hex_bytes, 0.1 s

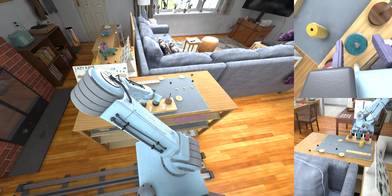R 52 572 473, 35 75 56, 85 0 -53, 54. Base. Head -10 52. Camera 716, 0 79 62, 100 0 0

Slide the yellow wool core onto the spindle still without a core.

8587DB7BB80A7E67E140C800800800800800
